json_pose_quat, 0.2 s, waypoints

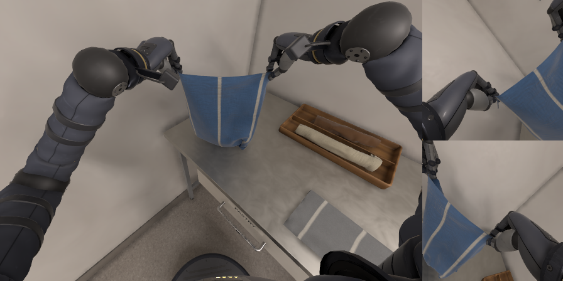R 530 -235 1226, 40 8 -91, 90 17 40, 0, tips 14 38 125, 17 51 125, 6 45 62, -10 43 56, -22 41 51. L 575 18 1226, 56 -27 -78, -70 35 -62, 0, tips 13 -47 122, 22 -52 126, 3 -48 125, -13 -47 121, -27 -49 109. Base. Head -8 49. Camera 128 -12 1439, 65 -10 -75, -15 -99 0
{"right": {"position": [0.530, -0.235, 1.226], "rotation": [0.131, 0.625, 0.753, 0.160], "gripper": 0.000, "thumb": [0.014, 0.038, 0.125], "index": [0.017, 0.051, 0.125], "middle": [0.006, 0.045, 0.062], "ring": [-0.010, 0.043, 0.056], "little": [-0.022, 0.041, 0.051]}, "left": {"position": [0.575, 0.018, 1.226], "rotation": [0.174, -0.497, 0.803, -0.278], "gripper": 0.000, "thumb": [0.013, -0.047, 0.122], "index": [0.022, -0.052, 0.126], "middle": [0.003, -0.048, 0.125], "ring": [-0.013, -0.047, 0.121], "little": [-0.027, -0.049, 0.109]}, "base": [0.000, 0.000, 0.000], "head": [-0.148, 0.851]}

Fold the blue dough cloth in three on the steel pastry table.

{"right": {"position": [0.530, -0.235, 1.256], "rotation": [0.133, 0.625, 0.752, 0.162], "thumb": [0.019, 0.073, 0.109], "index": [0.023, 0.019, 0.109], "middle": [0.007, 0.044, 0.063], "ring": [-0.010, 0.041, 0.057], "little": [-0.021, 0.041, 0.052]}, "left": {"position": [0.575, 0.018, 1.256], "rotation": [0.178, -0.519, 0.791, -0.271], "thumb": [0.018, -0.071, 0.110], "index": [0.019, -0.033, 0.118], "middle": [0.004, -0.042, 0.121], "ring": [-0.013, -0.048, 0.121]}}
